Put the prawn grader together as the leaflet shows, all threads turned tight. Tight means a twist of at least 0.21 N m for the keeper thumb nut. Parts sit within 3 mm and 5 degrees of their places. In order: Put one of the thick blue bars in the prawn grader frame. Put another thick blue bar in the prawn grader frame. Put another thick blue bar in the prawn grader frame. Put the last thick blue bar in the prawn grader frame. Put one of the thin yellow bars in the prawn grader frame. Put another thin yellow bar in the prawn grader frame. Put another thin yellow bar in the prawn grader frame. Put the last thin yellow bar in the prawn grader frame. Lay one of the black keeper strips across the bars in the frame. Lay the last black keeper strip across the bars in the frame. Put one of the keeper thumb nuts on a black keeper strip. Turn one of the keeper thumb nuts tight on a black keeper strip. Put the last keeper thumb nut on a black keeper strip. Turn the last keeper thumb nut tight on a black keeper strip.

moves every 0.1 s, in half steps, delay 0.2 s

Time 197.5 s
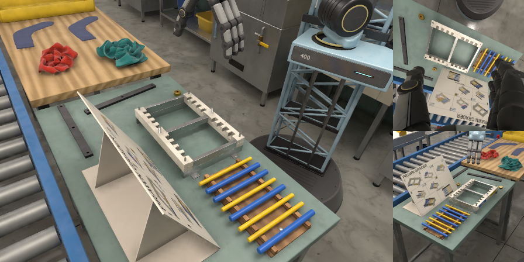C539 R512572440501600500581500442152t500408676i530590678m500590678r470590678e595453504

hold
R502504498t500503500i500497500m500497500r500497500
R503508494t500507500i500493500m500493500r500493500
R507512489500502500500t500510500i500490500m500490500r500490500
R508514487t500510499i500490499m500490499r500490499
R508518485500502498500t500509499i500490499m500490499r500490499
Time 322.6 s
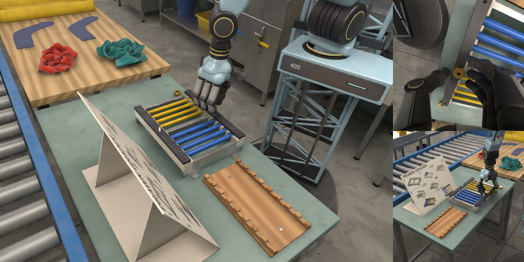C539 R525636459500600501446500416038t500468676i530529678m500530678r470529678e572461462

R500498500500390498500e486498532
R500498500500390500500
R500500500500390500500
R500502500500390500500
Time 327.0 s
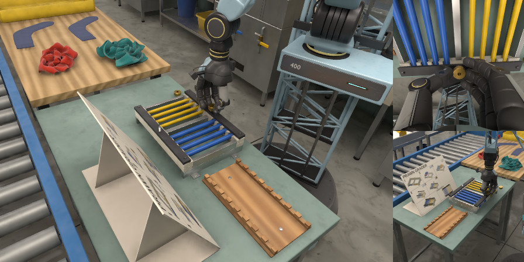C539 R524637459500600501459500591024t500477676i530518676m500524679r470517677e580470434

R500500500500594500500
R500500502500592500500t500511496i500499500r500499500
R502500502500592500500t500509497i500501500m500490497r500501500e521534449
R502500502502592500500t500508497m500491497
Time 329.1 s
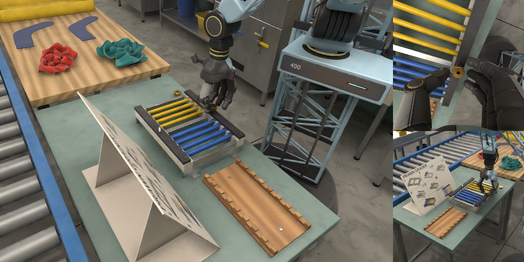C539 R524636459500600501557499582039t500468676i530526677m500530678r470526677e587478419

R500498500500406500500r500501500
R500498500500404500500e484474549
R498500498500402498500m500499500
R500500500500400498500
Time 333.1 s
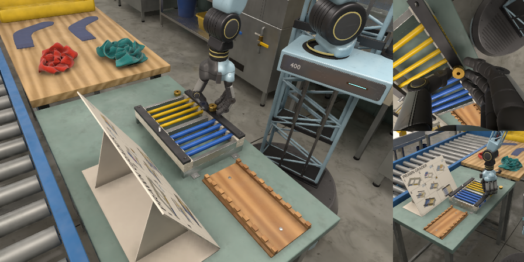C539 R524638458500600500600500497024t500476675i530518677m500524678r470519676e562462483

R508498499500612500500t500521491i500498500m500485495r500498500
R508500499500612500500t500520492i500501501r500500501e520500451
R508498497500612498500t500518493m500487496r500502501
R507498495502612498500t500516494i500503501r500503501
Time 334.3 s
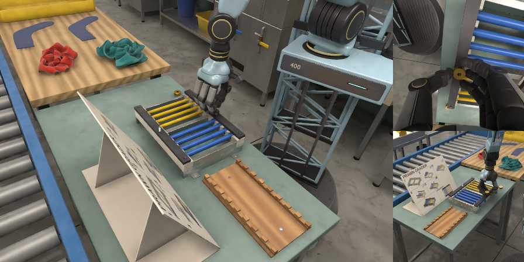C539 R524638459500600500420500440024t500477675i530513675m500524678r470515676e571463458

R499500496500608500500
R499500496500608500500
R499500496500606500500e521518443
R498500498500602500500
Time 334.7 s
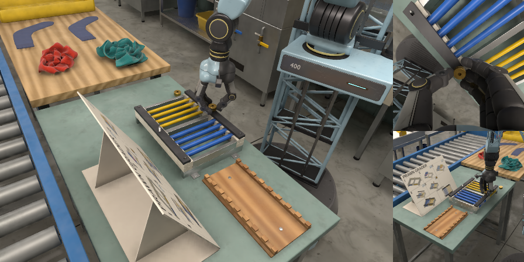C539 R525638459500600500401500517024t500478675i530513675m500525678r470515676e575465447

R498500498500600500500m500487496
R500500498500600500500
R500500500500600500500
R500500500500598500500e521528445
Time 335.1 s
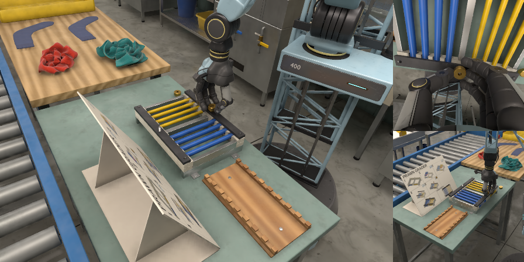C539 R525638458501600500441500581024t500478675i530513675m500525678r470515676e579469436

R500500502500596500500
R502500502500594500500
R502500502500592500500
R502500502500592500500
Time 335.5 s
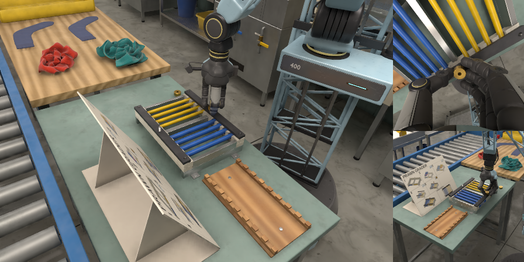C539 R524638458500600500511500599024t500478675i530513675m500525678r470515676e583475425

R504500501500592500500e517534449
R504500503500574500500
R504500501500538500500t500513496i500499500r500499500
hold
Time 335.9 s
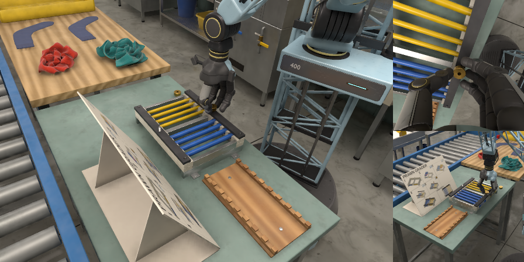C539 R524638458500600500572500569024t500477675i530513675m500524678r470515676e587481415

hold
Rt500512496
Rt500507498m500493498
R504498501t500501500m500499500
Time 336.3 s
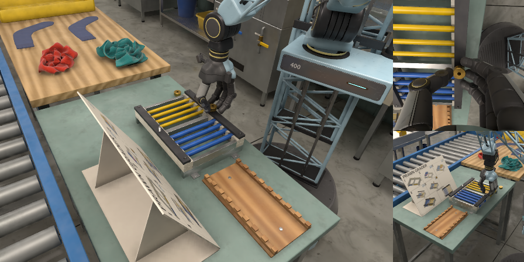C539 R524638458500600500583501556024t500477676i530513675m500524678r470515676e587483413

Rt500499500i500501500m500501500r500501500
R504498501i500502500
R504496501t500500499m500501499r500502500
Rt500500499i500502500m500502500r500502500
R502498500502482500500t500497499i500505500m500505500r500505500
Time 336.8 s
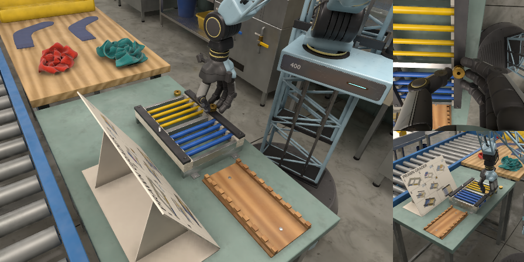C539 R524638458500600500583500556027t500474676i530513675m500525678r470515676e588483413

R500498500502446500500t500494499i500512501m500507500r500510501
R498496502500420500500t500494499i500512502m500505500r500511502
R498496502500410500500t500496500i500510502m500501500e484468547
R500500500500408498500t500499500r500505501
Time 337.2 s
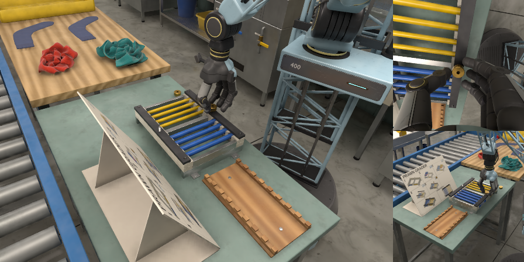C539 R525637458500600501571500570035t500471676i530519676m500529678r470520676e588481415

R500500498500406500500i500503501m500498500
R498500500500406500500
R500498502500404500500e484476547
R500500500500402500500
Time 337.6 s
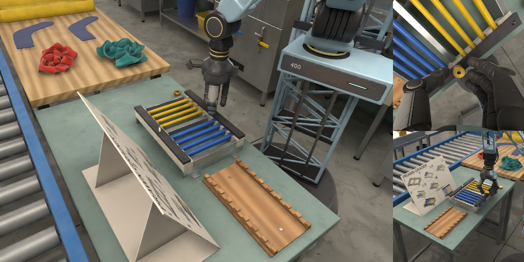C539 R524637458500600500510500599040t500468676i530529678m500531678r470529677e584474426

R500500500500400500500
R500498500500400500500
R500498500500400500500
R500500500500398498500
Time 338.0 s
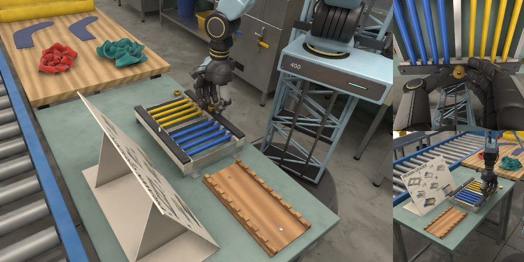C539 R524637459500600500441500581039t500468676i530529678m500530678r470529677e580469436

R500500500500396498500
R500500500500394500500e486488544
R502500500500392500500
R500500500500392500500
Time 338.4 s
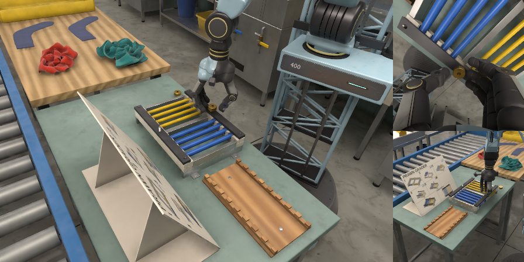C539 R524637459500600500401500517039t500468676i530529678m500530678r470529677e576465448

R498498500500390500500
R500500500500390500500
R500500500500390500500
R500500500500390500500
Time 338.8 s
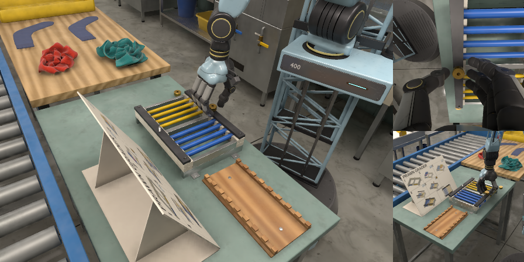C539 R524637459500600500420500439039t500468676i530529678m500530678r470529677e573462457

R500500500500390500500e486496534
R500500500500392498500
R500500500500392498500
R500498502500390500500
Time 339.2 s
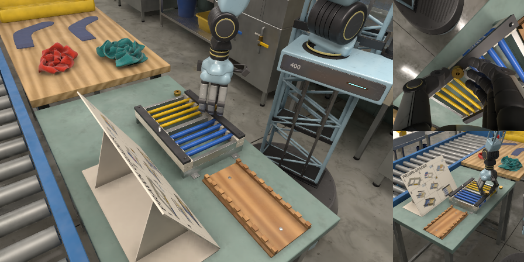C539 R524637459500600500491500400039t500468676i530529678m500530678r470529677e569461466

R502498500500390500500
R502500498500390500500
R500502500500390500500
R500504500500390500500
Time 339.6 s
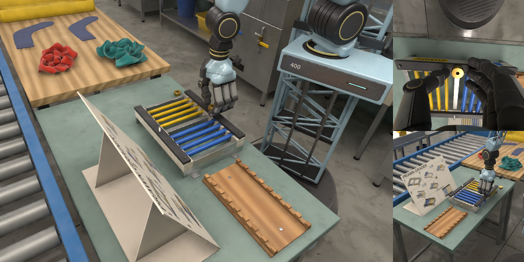C539 R525637458500600500567500426039t500468676i530529678m500530678r470529677e566461474

R500506500500394500500e482506531
R498506500500428500500
R500502500500472500500
hold
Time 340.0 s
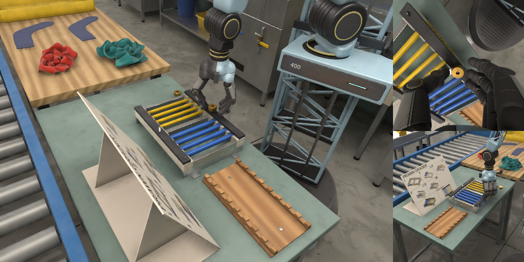C539 R524637458500600500600500499039t500468676i530529678m500530678r470529677e563462482

hold
Ri500499500
R500502502498500500500t500504500i500496500m500496500r500497500
Rt500507500i500495500m500493500r500493500
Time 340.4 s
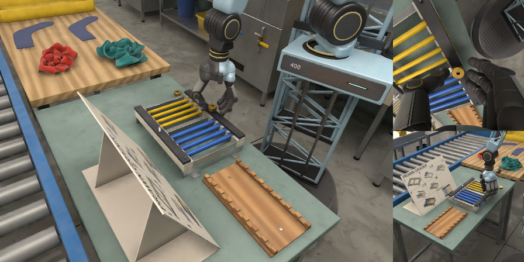C539 R524638458500600500599500511039t500468676i530529678m500530678r470529677e562462483

Rt500510500i500495500m500496500r500491500
Rt500504500i500495500m500496500r500496500
Rt500499500i500495500m500496500r500496500
Rm500496500
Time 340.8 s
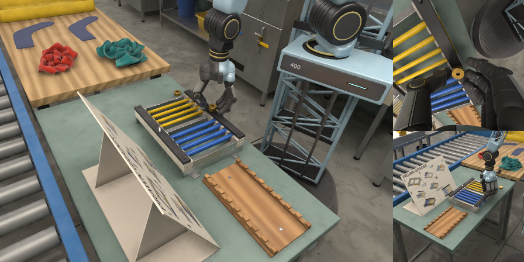C539 R524638459500600500599500511028t500474676i530524678m500525678r470522678e562462484

R502500500500508500500t500506498i500499499m500499499
R500500500500546500500t500518494i500494498m500495498r500494498
R500500500500588500500t500527489i500490496m500489496r500490496
R502500500500608498500t500527489i500489496m500487496r500490496
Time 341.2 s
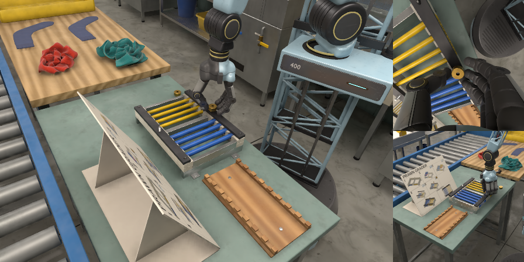C539 R524638459500600499600500505026t500474676i530520677m500523678r470520677e562462483

R504498501500612498500m500485495r500493497
R506498499500612500500t500522491r500497500
R508498497500612500500t500519493i500501501m500485496r500500501e520498451
R508498497500610500500t500516494i500503502m500487496r500503502e520500451
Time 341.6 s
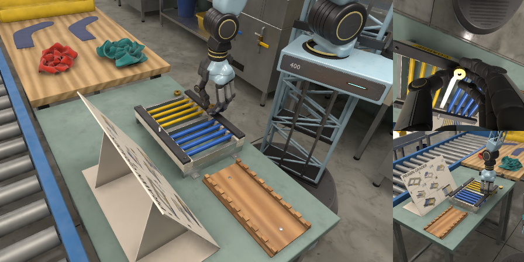C539 R523638459500600499574499433023t500478675i530509673m500525678r470509673e564462477

R506500497502610498500t500515494i500504501m500488496r500503501e520502453
R506500497500612498500t500513495i500504501m500490497r500504501
R505500495500612500500t500511496i500504501m500491497r500504501
R503500496500612500500t500510496
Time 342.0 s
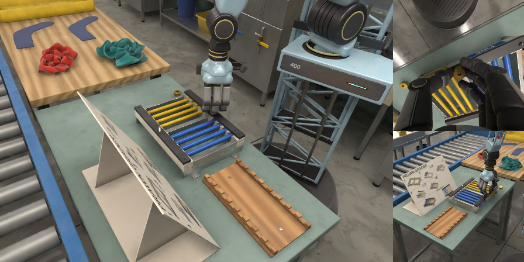C539 R524638459500600500501500400023t500477675i530512675m500524678r470511675e567462468

R503500496500612500500
R503500496500612498500t500512496i500500501m500490497
R501500496500612498500t500514495i500499500m500489497r500499500
R501500496500612500500i500498499m500488496e521510443
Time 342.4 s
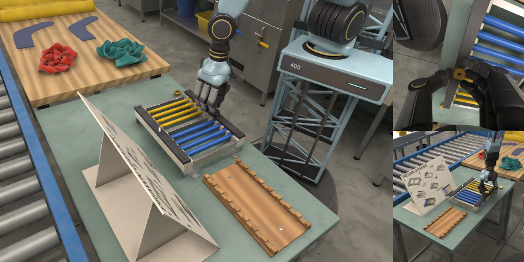C539 R524638459500600499427500432024t500477675i530515676m500525678r470514676e570463460

R499498496500610500500t500514495i500498499m500487496r500498499
R499498496500608500500t500513496
R498500498500608500500t500511496r500499500
R498500498500606500500i500500501m500487497r500500501
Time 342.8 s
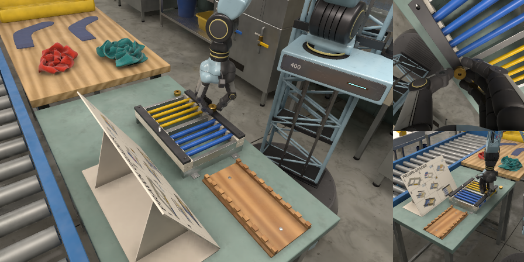C539 R525638459500600499400500507024t500478675i530513675m500525678r470513675e574465449

R498500498500602500500t500509497i500501501m500488497r500501501
R498500500500600500500i500502501m500489497r500502501e521524443
R498500500500598500500t500507498m500491498
R498500500500596500500t500507498i500502501r500502501
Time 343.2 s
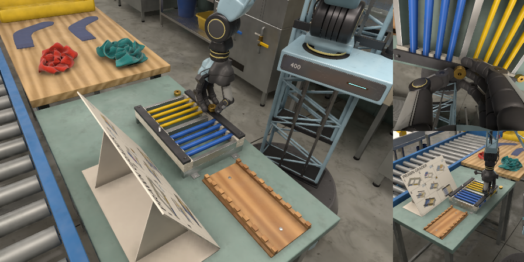C539 R525638459500600499433501575024t500478675i530514676m500525678r470513676e578468439

R498500502500596500500t500506498m500492498
R500500502500596500500t500506498i500502500m500491497r500502500
R500500502500594500500t500505498i500502500m500493498r500502500e517532447
R501500504500592500500
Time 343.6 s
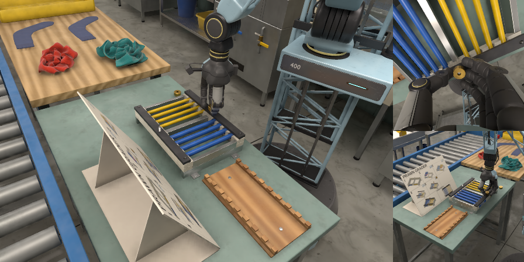C539 R524638458500600499500501600025t500477676i530516677m500525678r470515677e582473428

R502500502500592498500t500507498m500493498
R502500502500590498500t500510497i500498500m500491498r500499500
R502500502500578500500t500512496i500497499m500491497r500497499
R502500502502544500500e511520474
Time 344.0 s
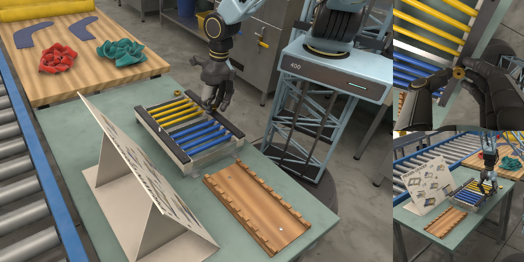C539 R524638459500600499564501577025t500476676i530517677m500524678r470517677e585480418

Rt500511496i500499499r500499499
Rt500510496i500501500r500501500
Rt500509497m500492498
Rt500506498m500495498
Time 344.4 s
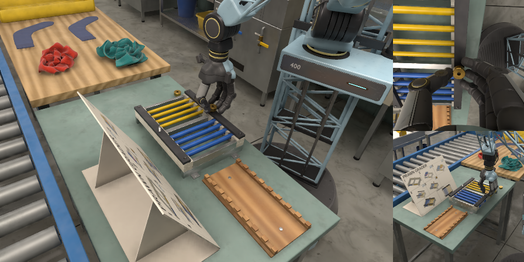C539 R524638458500600500583500556024t500476676i530515676m500524678r470515676e587484412

R504500503500500500500t500502500i500499500m500499500r500499500
R504498503t500499500i500499500m500501500r500499500
Ri500501500r500501500
R502498502t500500499m500501500
Rt500500499i500502500m500502500r500502500
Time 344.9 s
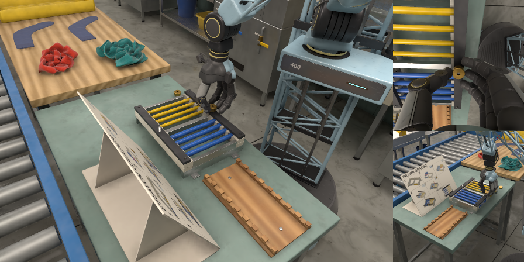C539 R524638459500600500583500556027t500475677i530515676m500524678r470515676e587484412

R500496500500488500500t500498499i500504500m500504500r500504500
R502496500500454500500t500494499i500510501m500507500r500511501
R502496500500422500500i500511502m500505500r500511502e493472537
R502498500500408500500t500497500m500502500r500509502
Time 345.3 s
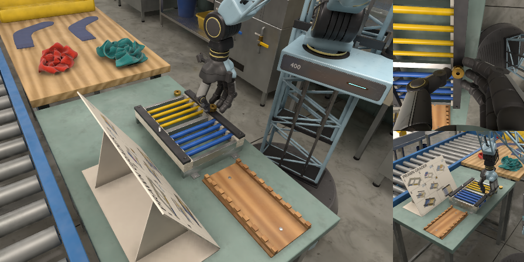C539 R524637459500600500581500559031t500472676i530517676m500526678r470517676e588483413

R502500500500406500500i500505501m500499500
R502500502500408500500
R502500502500408500500i500502500e484472545
R504498501500408500500r500501500
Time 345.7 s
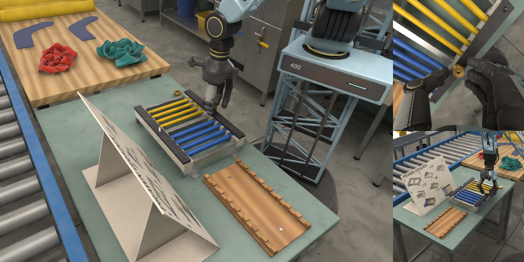C539 R525637459500600500530500595039t500468676i530528678m500531678r470528678e585476422

R503498504500406500500
R501500506500406500500
R499500506500404500500
R499500504500400500500
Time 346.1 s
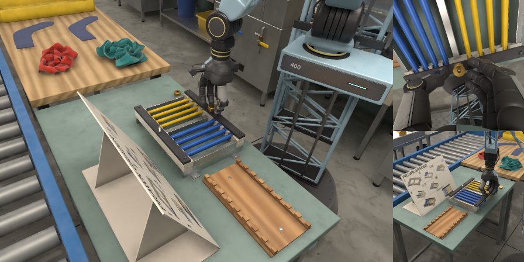C539 R526637459500600500462500593039t500468676i530529678m500530678r470529678e582470433

R497500506500398500500e482484545
R495500507500398500500
R492498503500396500500
R492498503500396500500
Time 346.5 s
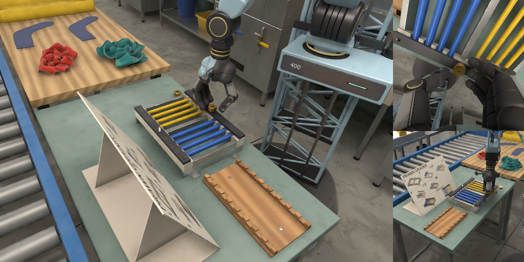C539 R525637460500600500409500542038t500468676i530529678m500530678r470529678e577466444

R492500501500394500500
R490500499500392500500
R490500497500390500500
R491500495500390500500
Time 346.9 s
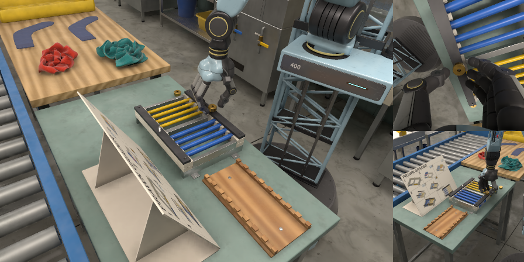C539 R524637461500600500406500466038t500468676i530529678m500530678r470529678e573463455

R493500493500390500500
R495498491500390500500e488498528
R498500488500390500500e489498526
R502500486500390500500
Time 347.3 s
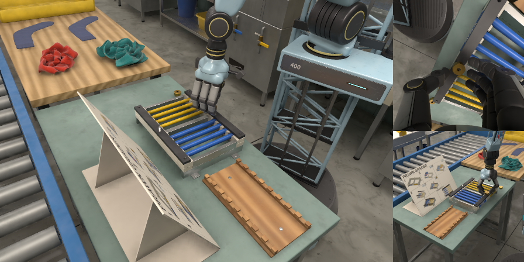C539 R522637460500600500462500407038t500468676i530529678m500530678r470529678e569462464

R503500490500390500500
R505500491500390500500
R509502491500392500500
R509504493500392500500
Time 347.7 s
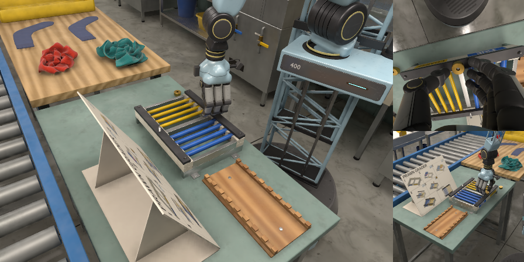C539 R522637457500600500543500410038t500468676i530529678m500530678r470529678e566462470

R509504495500408500500
R506502497498450500500
R502500500498486500500
R500500500
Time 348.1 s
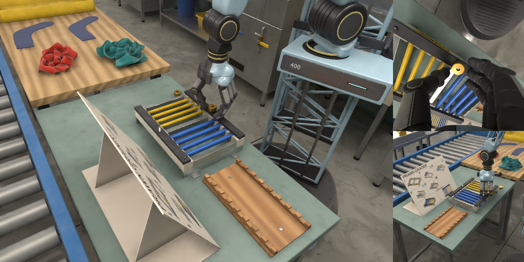C539 R523638456500600500594500466038t500468676i530529678m500530678r470529678e563462477

hold
Rt500502500i500498500m500497500r500497500
R498500500502500500500t500505500i500495500m500494500r500495500
Rr500495500
Rt500504500i500496500m500494500r500495500
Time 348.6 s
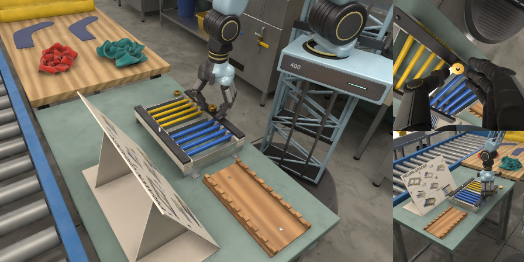C539 R524638456500600499596500472038t500468676i530529678m500529678r470529678e563462478

R498500500t500504500i500496500m500494500r500495500
Rt500504500i500496500m500494500r500495500
Rt500504500i500496500m500494500r500495500
Rt500504500i500496500m500494500r500495500
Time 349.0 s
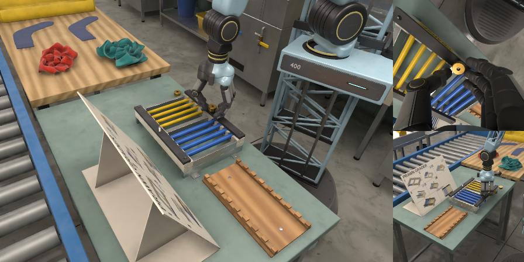C539 R523638456500600500596500472025t500473676i530524678m500522678r470523678e563462477

Rt500504500i500496500m500499499r500495500
R500500500t500499500i500496500m500500499r500495500
Rt500499500i500495500r500496500
Rt500503499i500499500m500497499r500499499
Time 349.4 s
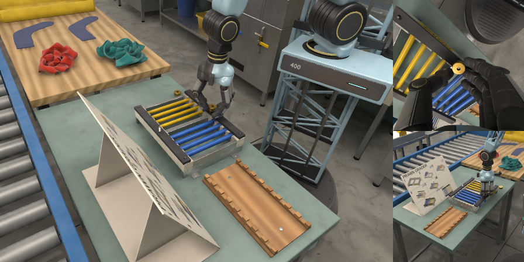C539 R523638456500600500596500472018t500477676i530519678m500519679r470517678e563462477

Rt500514495i500495497m500492497r500495497
Rt500520492i500491496m500488496r500492496
hold
Ri500490497m500488496
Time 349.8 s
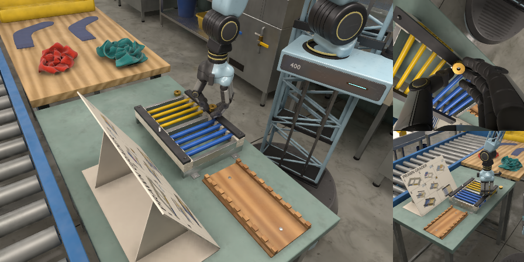C539 R523638456500600500596500472016t500479675i530517678m500518678r470511676e563462477

Rt500519492i500489496m500486495r500496499
Rt500522490i500487495m500485494r500496498
R500498502500516500500t500524489i500486495m500484494r500496498
R497498504500558500500m500483494r500497499
R495498505500592500500e513500464
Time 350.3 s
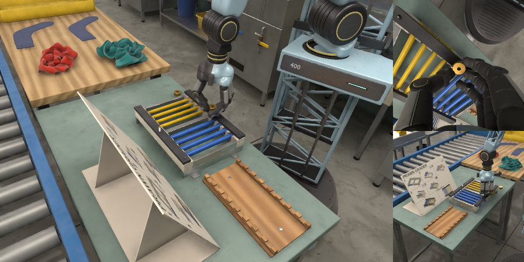C539 R523638456500600500596500472014t500481675i530517677m500518678r470504674e563462477

R495498507500606500500
R497498508500608500500
R499498510500608500500
R501498510502608502500
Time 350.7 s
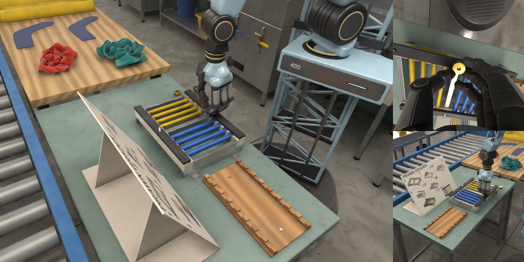C539 R521638457501600500566500425013t500481675i530516677m500518678r470501673e564462472

R503498510502610502500
R505498509500610500500
R507498509500608500500
R509498507500608500500e522504453
